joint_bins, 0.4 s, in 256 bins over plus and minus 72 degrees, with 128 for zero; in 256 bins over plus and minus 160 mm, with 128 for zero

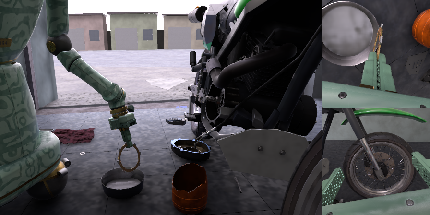R joints -12 29 30 126 116 -24 102, 524 -390 657, 96 27 -7, 28 -92 26, 110. L joints 10 10 1 73 32 -43 -111, 391 308 199, 29 -6 -96, 89 -36 29, 2. Torso joints 19. Camera 805 -558 588, -29 92 -24, 95 30 -1

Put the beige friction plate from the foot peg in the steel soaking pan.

128 128 128 128 128 128 128 255 129 123 124 120 102 136 126 0 128
